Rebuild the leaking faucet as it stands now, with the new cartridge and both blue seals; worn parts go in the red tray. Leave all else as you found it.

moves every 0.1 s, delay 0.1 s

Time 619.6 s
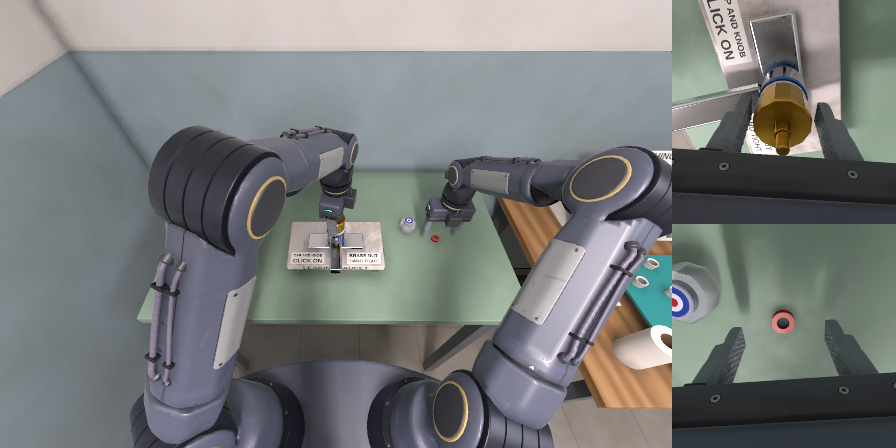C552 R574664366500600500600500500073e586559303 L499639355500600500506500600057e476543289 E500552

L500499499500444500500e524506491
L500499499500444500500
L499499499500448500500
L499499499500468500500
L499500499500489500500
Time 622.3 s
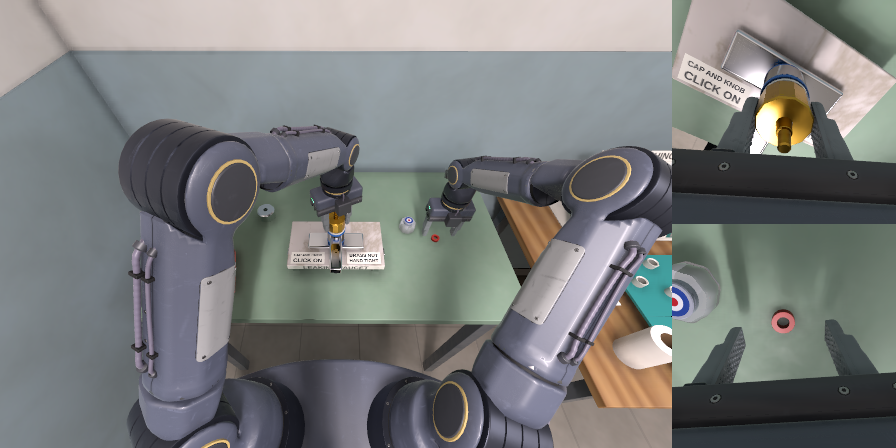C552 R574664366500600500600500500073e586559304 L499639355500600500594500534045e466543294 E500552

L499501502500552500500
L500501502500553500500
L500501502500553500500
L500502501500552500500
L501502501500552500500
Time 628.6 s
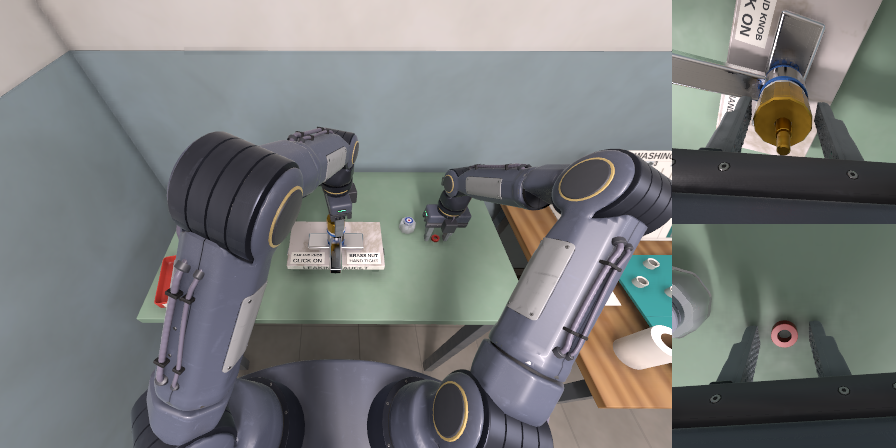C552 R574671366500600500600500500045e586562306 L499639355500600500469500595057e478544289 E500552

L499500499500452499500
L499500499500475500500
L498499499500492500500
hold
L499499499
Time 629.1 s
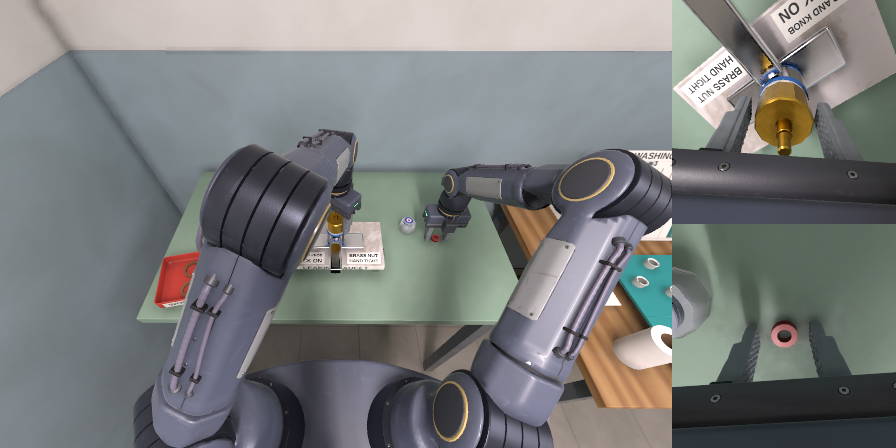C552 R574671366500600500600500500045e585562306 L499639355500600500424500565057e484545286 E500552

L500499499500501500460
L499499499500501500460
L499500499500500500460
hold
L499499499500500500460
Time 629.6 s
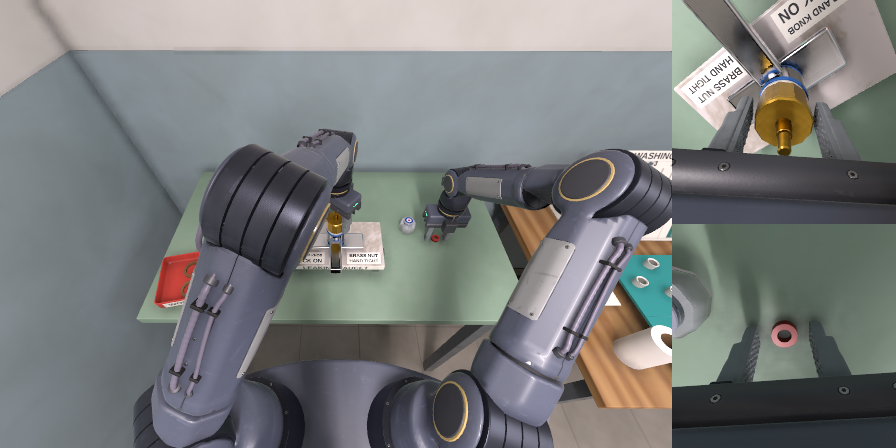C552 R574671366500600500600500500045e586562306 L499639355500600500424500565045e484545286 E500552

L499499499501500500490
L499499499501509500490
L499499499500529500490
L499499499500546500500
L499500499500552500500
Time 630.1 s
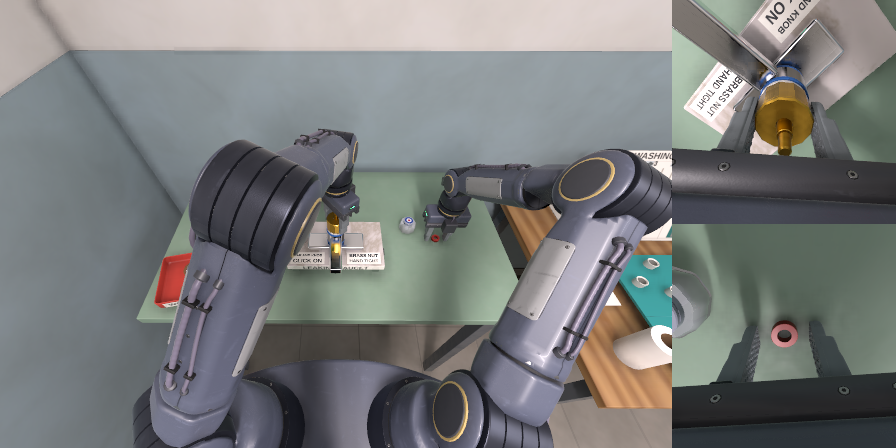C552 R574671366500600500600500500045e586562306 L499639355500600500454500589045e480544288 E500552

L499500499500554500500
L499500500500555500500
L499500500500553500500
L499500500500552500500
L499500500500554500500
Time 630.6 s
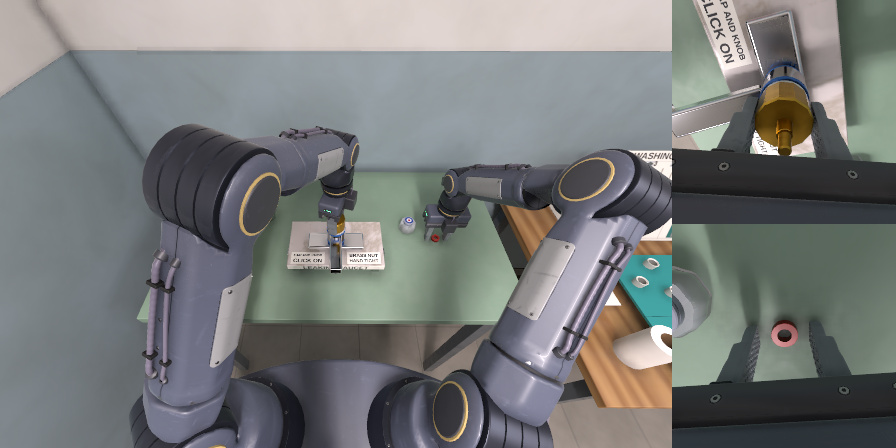C552 R574671366500600500600500500045e586562307 L500639355500600500551500586045e471543292 E500552

L499500500500553500500
L499500500500554500500
L499500501500553500500
L499500501500554500500
L499501501500554500500
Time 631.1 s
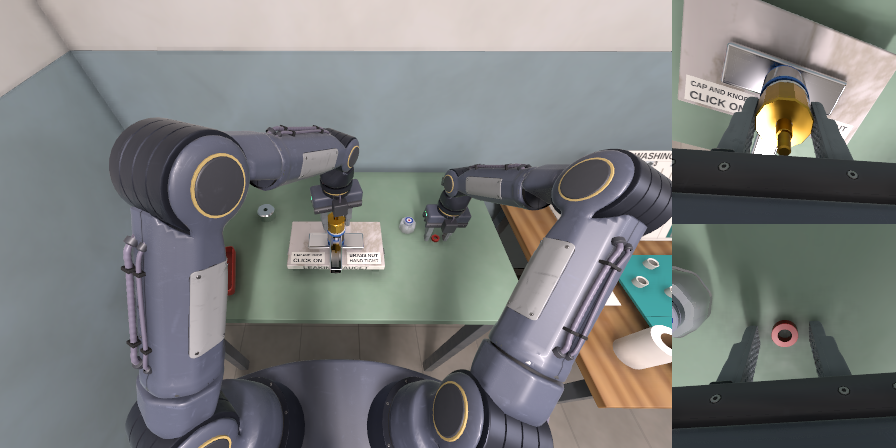C552 R574671366500600500600500500045e586562307 L499639355500600500600500503045e462543296 E500552

L499501501500554500500
L500501501500554500500
L500501501500553500500
L500501501500554500500
L500501500500553500500
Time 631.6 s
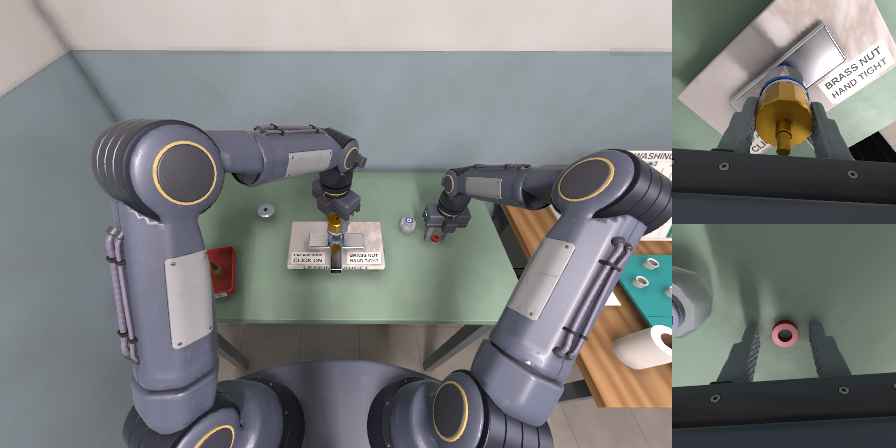C552 R574671366500600500600500500045e586562307 L499639355500600500563500423045e455545300 E500552

L500501500500552500500
L500501500500554500500
L500501500500553500500
L500501500500553500500
L500502500500554500500
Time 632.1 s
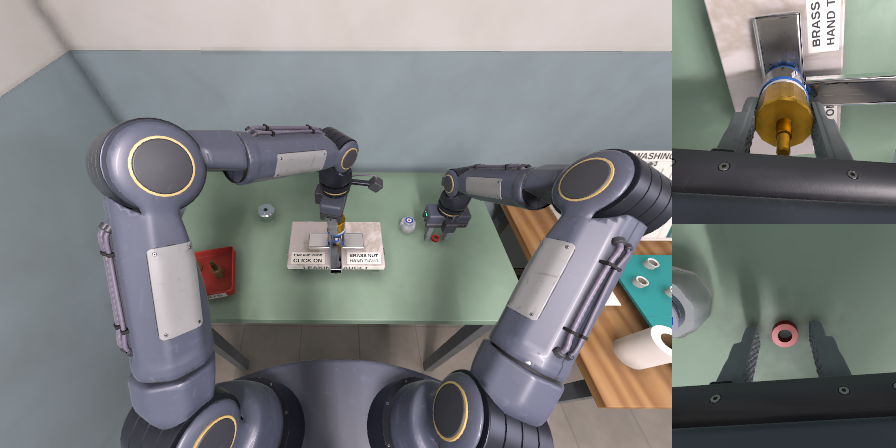C552 R574671366500600500600500500045e586562307 L499639355500600500460500408045e447549305 E500552

L500502500500553500500
L500502499500553500500
L500501499500549500500
L500501499501538500500
L500501499501527500500
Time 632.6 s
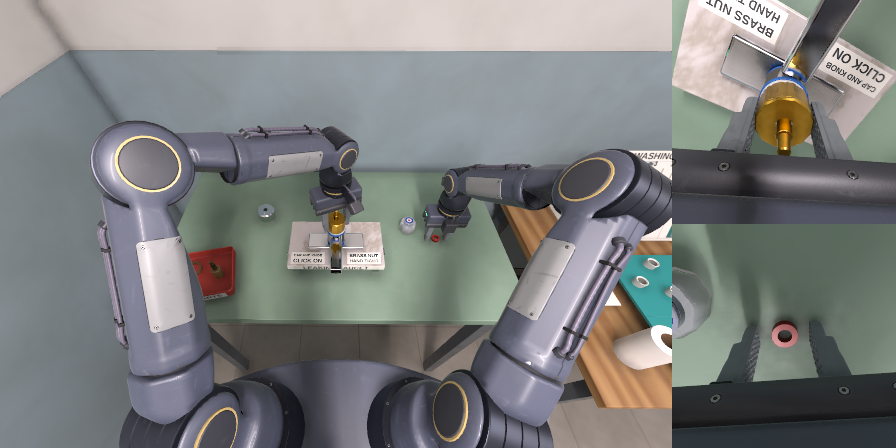C552 R574671366500600500600500500045e586562306 L499639355500600500405500470045e443552308 E500552

L500501499500523500500
L500501499500523500500
L500501499501524500500
L499501499501524500500
L499501499500525500500
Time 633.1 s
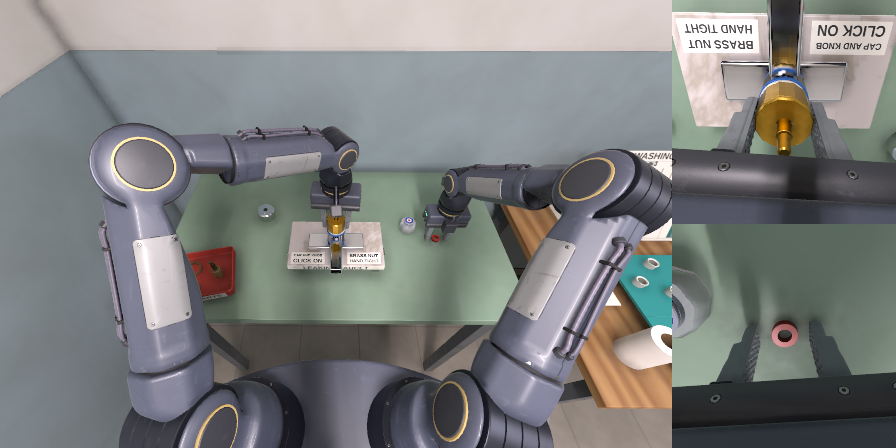C552 R574671366500600500600500500045e586562306 L499639355500600500401500517045e440555311 E500552

L499501499500523500500
L499501499500518500500
L499501499500513500500
L499499499500497500500
hold
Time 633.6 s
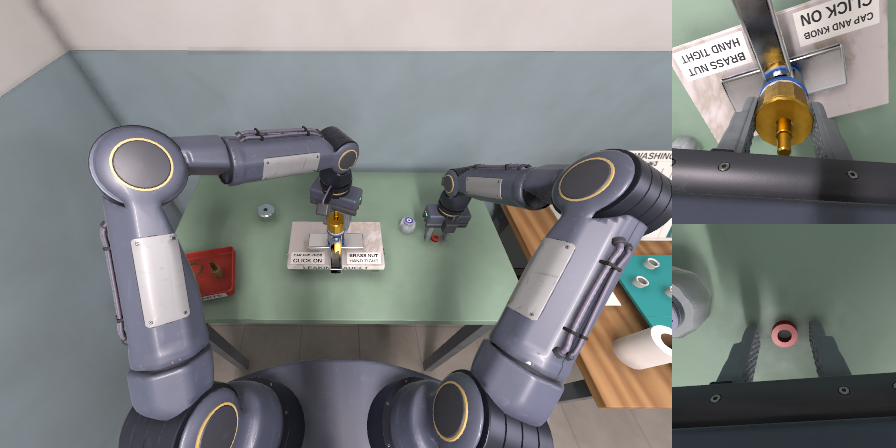C552 R574671366500600500600500500045e586562306 L499639355500600500407500538045e439556312 E500552

hold
hold
hold
R499499499500500500475 L499499499500497500531
hold
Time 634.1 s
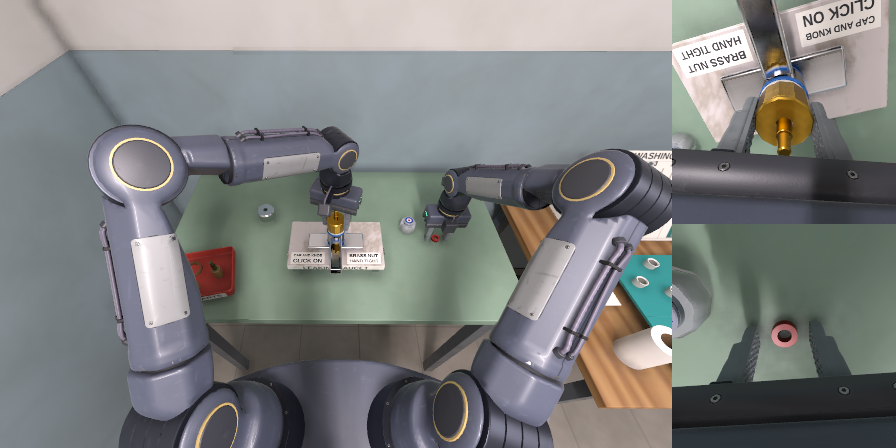C552 R574671366500600500600500500045e586562306 L499639355500600500406500534045e439556311 E500552

hold
hold
hold
hold
hold
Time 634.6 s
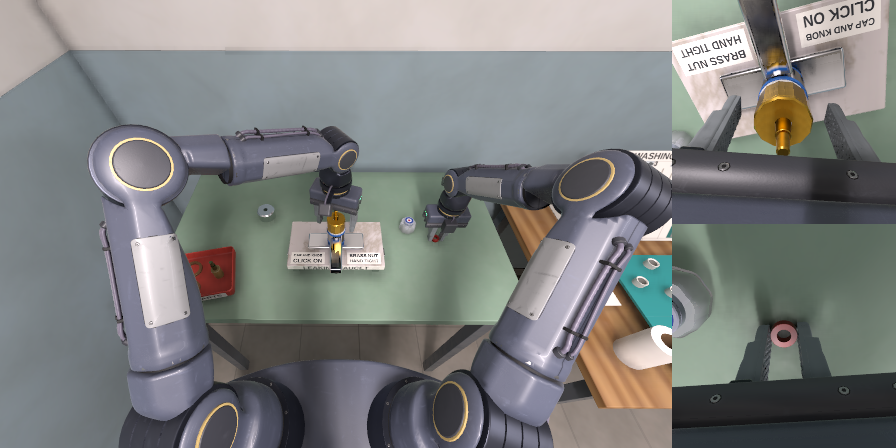C552 R574671366500600500600500500023e586562306 L499639355500600500405500532076e439556311 E500552

hold
R500497499500500500495 L500497499
R500493499 L500493499
R498488499 L499485498
R493484498 L499476498
R488479497 L498470500500493500500
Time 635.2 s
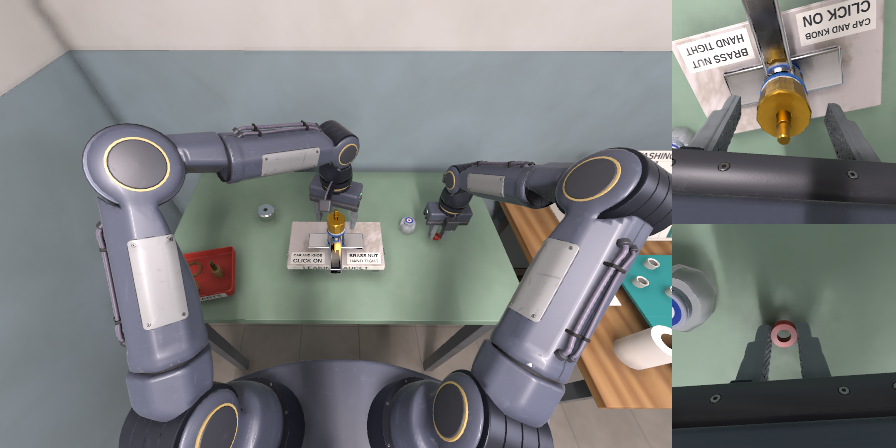C552 R573666366500600500600500500023e585559304 L499633355500600500405500532076e439554309 E500552

R482474496 L496466501500477500500
R478472496 L493467503500465500500
R475471496 L488472506500460500500
R475472496500501500500 L483483508500460500500
R474473495 L480492510500461500500
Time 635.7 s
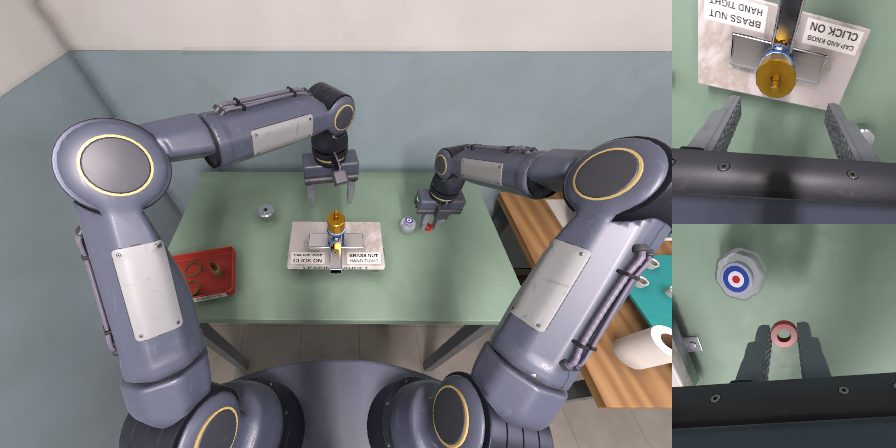C552 R563653364500600500600500500023e581553301 L496619357500600500402500480076e439549304 E500552

R473473495 L476498513500459500500
R473475495 L474505514500460500500
R473475495 L471511516500460500500
R472475495 L469516517500460500500
R471476495 L467520518500460500500
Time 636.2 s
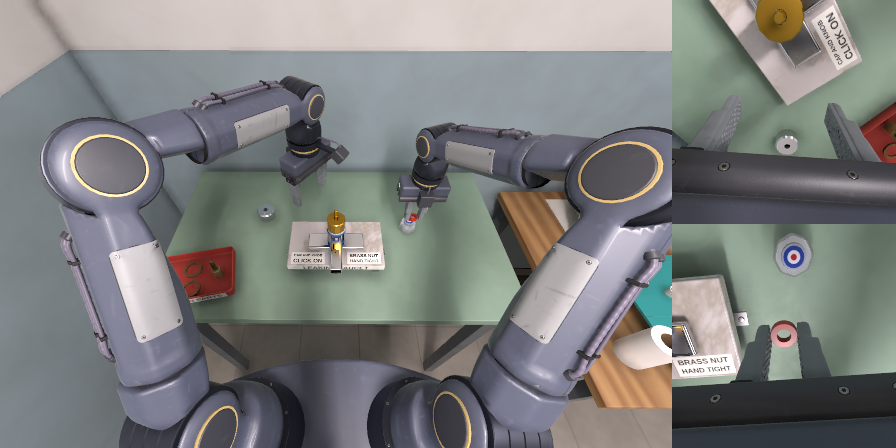C552 R547638362500600500600500499023e574546296 L480622366500600500450500414076e437548303 E500552

R471478495 L467523518500461500500
R471478495 L467527518500460500500
R470479495 L468529518501461501500
R469481494 L468530518501461501500
R468482494 L468530518500460500500
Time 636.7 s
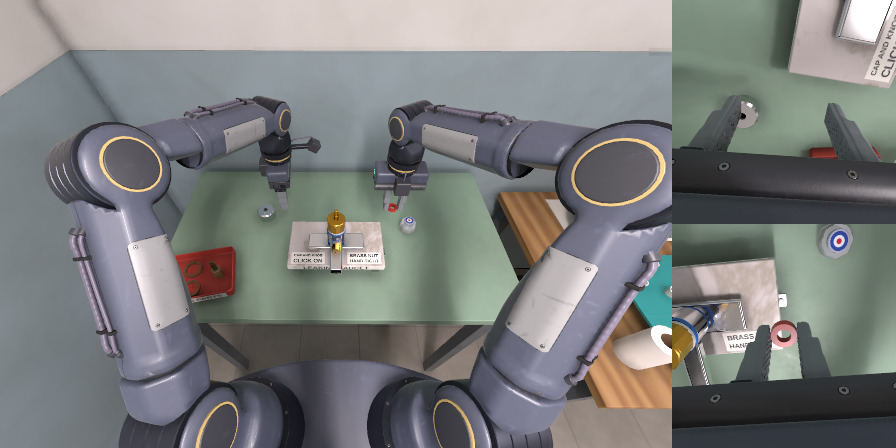C552 R533628360500600500600500499023e569544294 L464636376500600500514500401076e435551306 E500552

R467483494 L469530517500459500500
R466486494 L473529515500460500500
R466489494500501500500 L476527513501461500500
R465492494e485503509 L479525512501461500500
R465496493 L482522509500460500500
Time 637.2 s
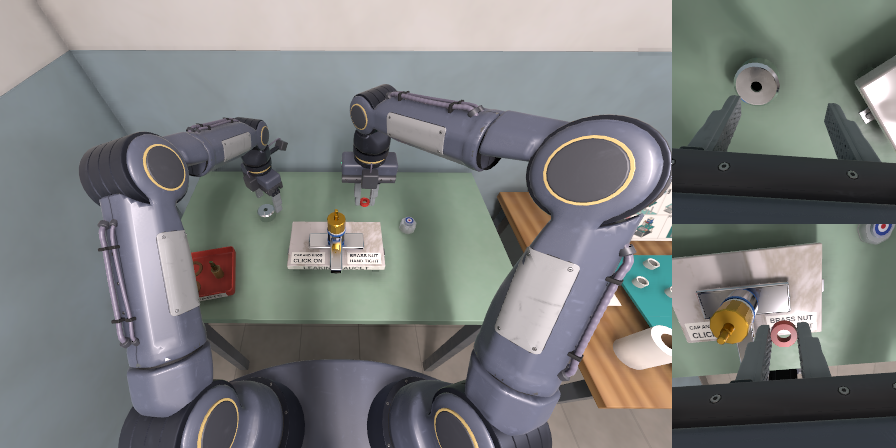C552 R512620357500600500600500498023e560543297 L448653385500600500583500445076e436561315 E500552

R468501494 L486517507500460500500
R473505495 L491512505500464500500
R481505496 L496507502500472500500
R490504497 L499502500501482500500
L500500499
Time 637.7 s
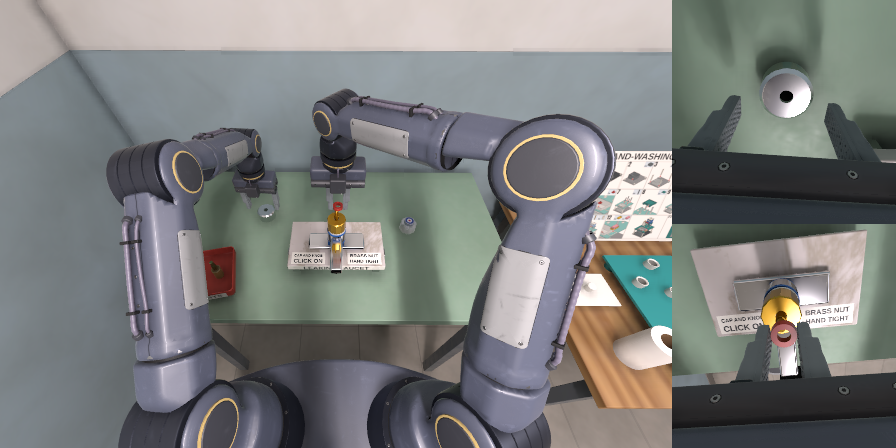C552 R500622355500600500600500498023e553545300 L444660388501600500600499500076e438565318 E500552

R500500499 L501499499500499500500
hold
hold
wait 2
R502500498 L502499499
hold
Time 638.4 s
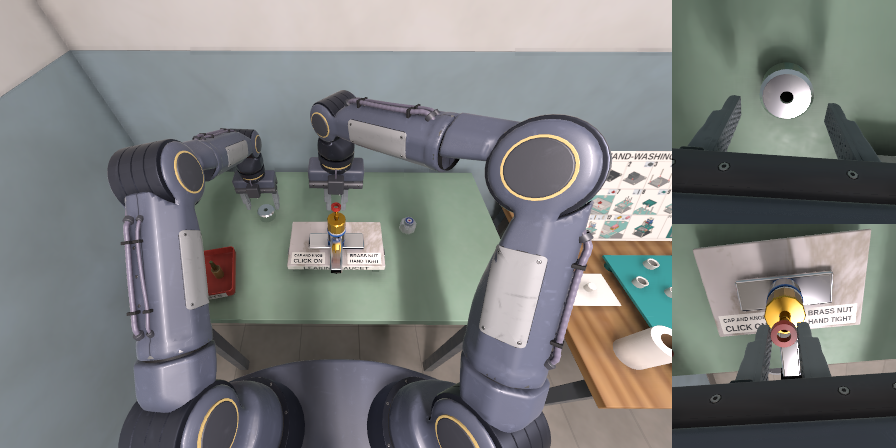C552 R499622355500600500600500498023e553545300 L444660388501600500600499501076e438565318 E500552

hold
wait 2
R500501499
R500503499 L501500500
R501505499 L501502500
R501505499 L501503501
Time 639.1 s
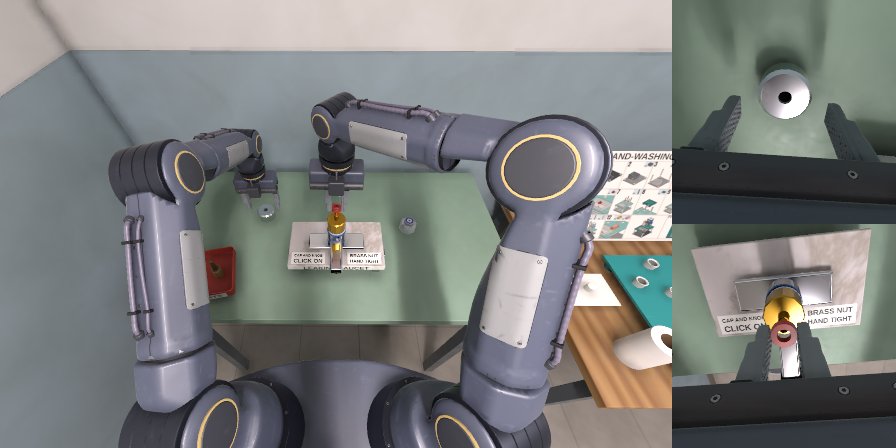C552 R500623354500600500600500498023e553545300 L444660388501600500600499501076e438565319 E500552

R501505499 L500503501
R500505499 L500504500
R500504499 L501505499
R500503499 L501505499
R501502499 L500505499
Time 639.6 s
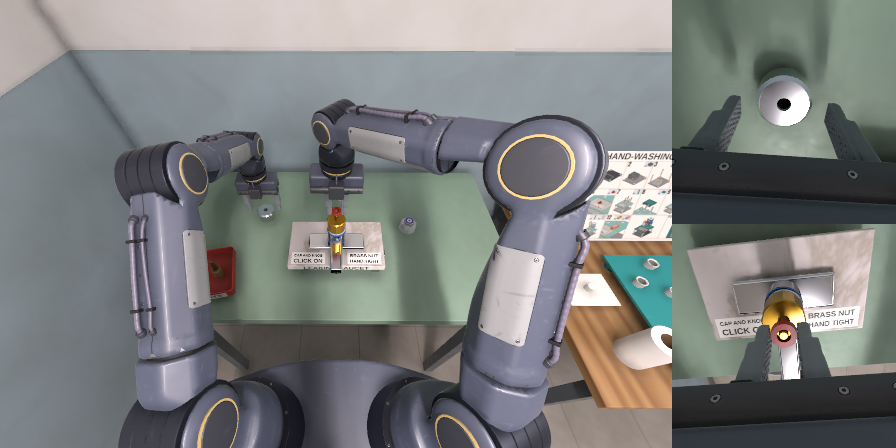C552 R500626354500600500600500498023e553546301 L444662389501600500600499501076e438567319 E500552

R501502499 L500505499
R501502499 L500505499
R500502499 L500505499
R500502499 L500504499
R500502499 L500504499
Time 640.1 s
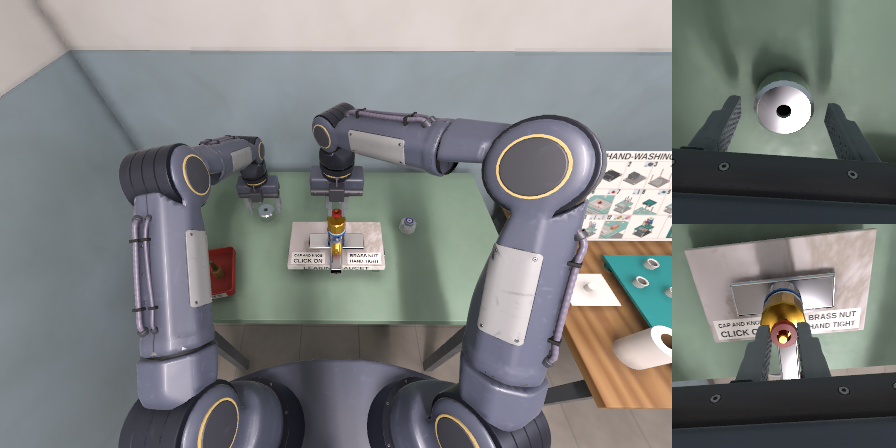C552 R500628355500600500600500498023e553546301 L444666389501600500600499501076e438568321 E500552

R501503499 L500505499
R501504499 L501505499
R500504499 L501504499
R500505499 L500504499
R501505499 L500503499
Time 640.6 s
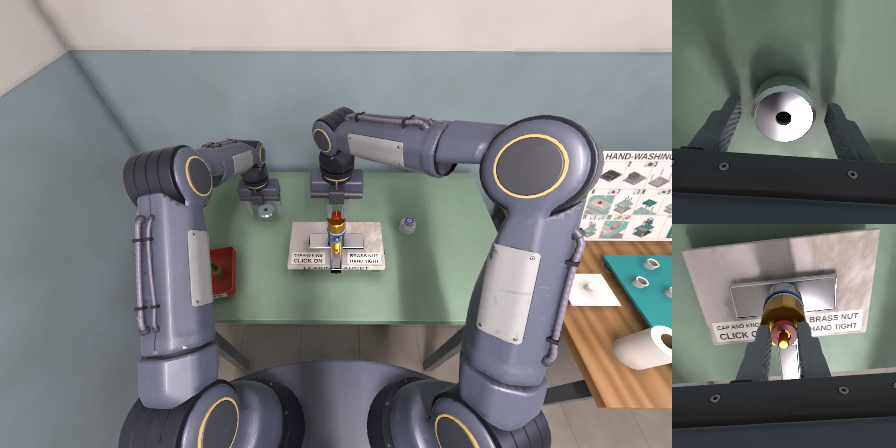C552 R500630355500600500600500498023e553546302 L444669389501600500600499501076e439570321 E500552

R501505499 L500502499
L501501499
hold
hold
hold
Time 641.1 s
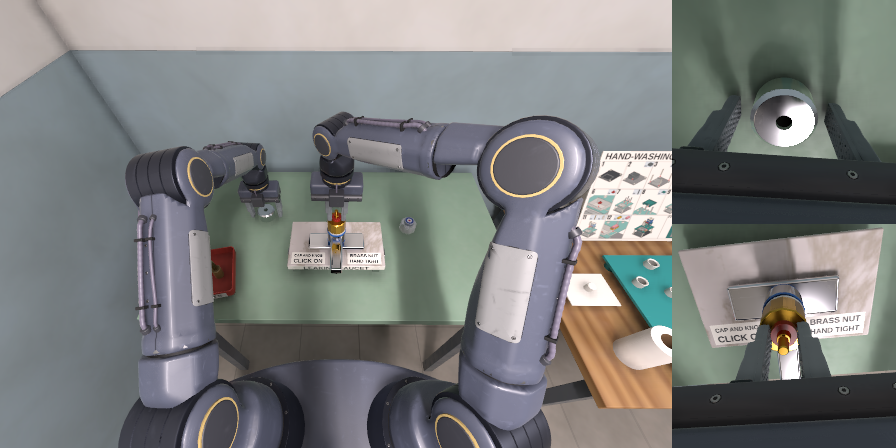C552 R500632355500600500600500498023e553547302 L444670389501600500600499501076e439570322 E500552

R500500499500500500540 L500499499500501501472
R500500499500500500540
R501499499500500500540 L501499499500500500500
R501499499500500500540
R500499499500500500533
hold
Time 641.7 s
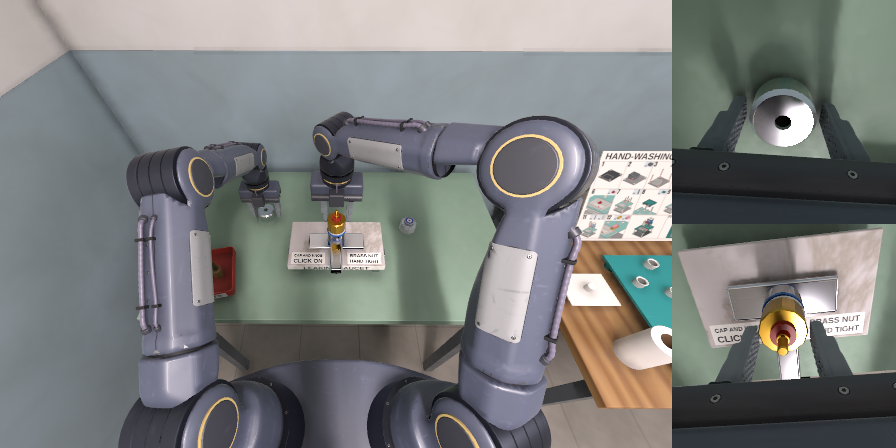C552 R500632355500600500600500498053e553547302 L444670389500600500600500500059e439570322 E500552

hold
hold
R501498499 L500497499
R501495499 L500493499500500500490
R503487499 L502484498
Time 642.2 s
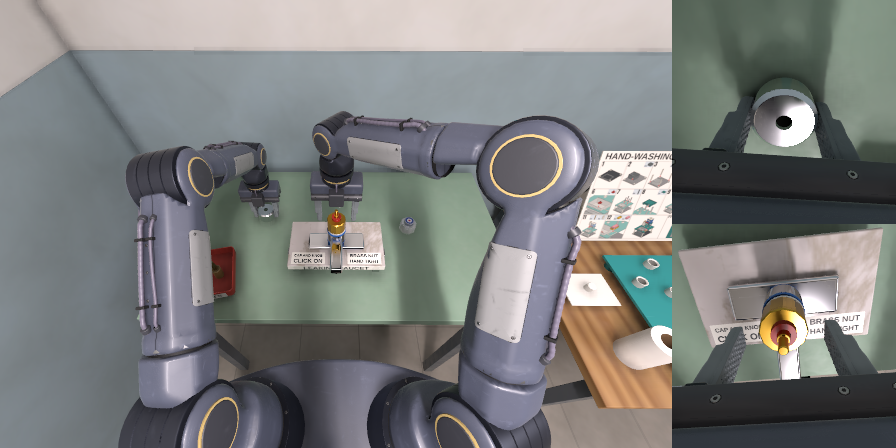C552 R500631355500600499600500498072e552547302 L444670389500600500600500500054e439570322 E500552

R507475501 L506470496
R515469504 L511459492
R526475509 L518455488
R538486513 L524456485
R546498516500499500500 L528459483500501500500
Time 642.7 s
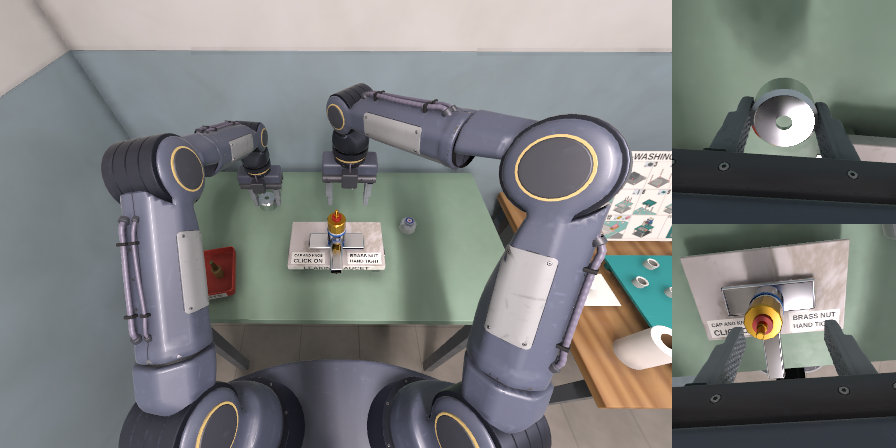C552 R508620358500600500600500498072e556544299 L450651385500600500600500500053e440561315 E500552

R549508518 L529463481
R548516518 L531465479
R547522517e520511507 L533467478
R544526516 L535469478
R541530515 L535471477
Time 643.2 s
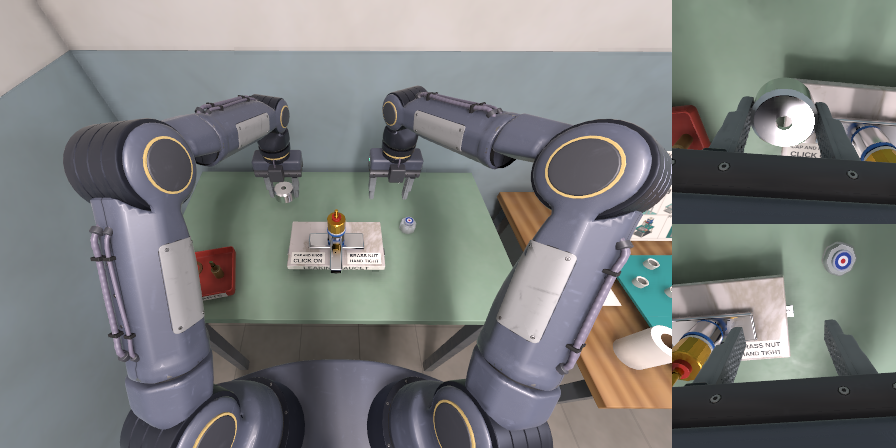C552 R534627368500600499600500499072e567547300 L467632375500600500600500500053e445548304 E500552

R538535514 L536473476
R534540512 L538475475
R529543510501499500500 L539479475
R521543508 L540483475500501500500
R511534503 L537491476
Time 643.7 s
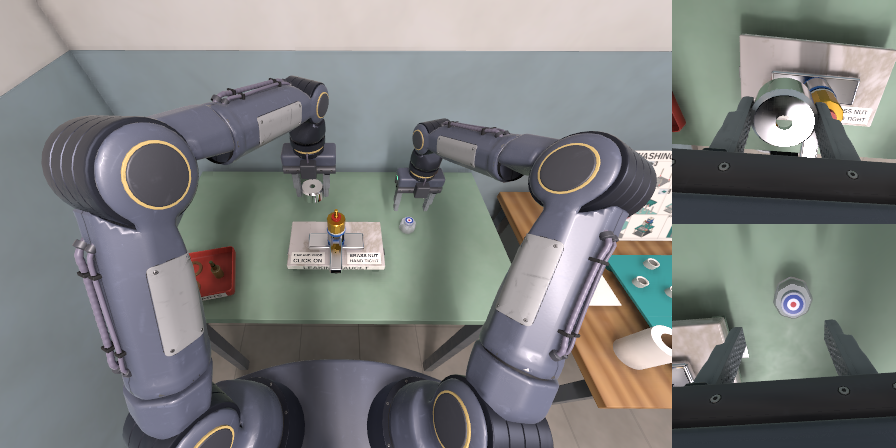C552 R553648375499600500600501500072e574555306 L488618362500600500600500499053e451541295 E500552

R504522500 L530499480
R500509499 L519509486
L510517492
L504523496
L500522499
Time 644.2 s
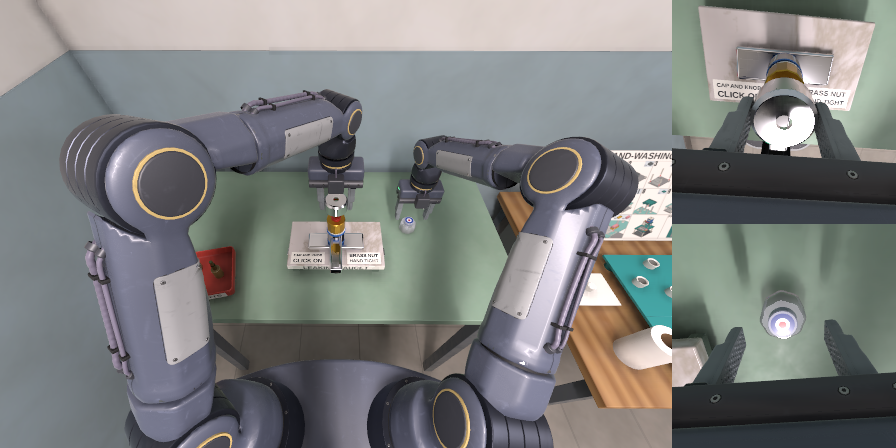C552 R555657376500600500600500500072e575560310 L500624354500600500600500499053e457540293 E500552

L499517499
L499511499
hold
hold
hold
